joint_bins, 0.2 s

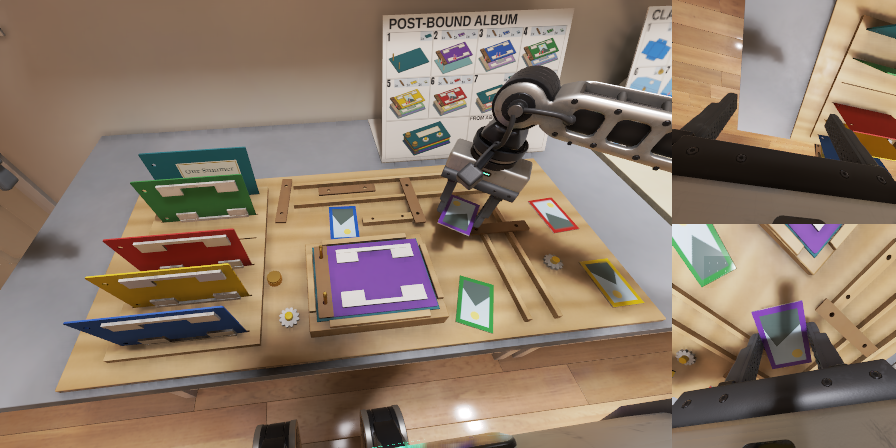R joints 71 60 -79 106 -97 86 -98, 419 -272 73, -2 5 -100, 60 80 3, 55. L joints 106 72 -97 89 -85 99 16, 434 435 215, 0 0 -100, -1 -100 0, 110. Torso joints 398. Base. Head -7 52. Camera 115 -9 464, 61 -8 -79, -12 -99 0

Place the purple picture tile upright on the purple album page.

129 115 125 156 121 136 132 104 128 128 128 128 128 128 128 255 128 128 128 128 128 128
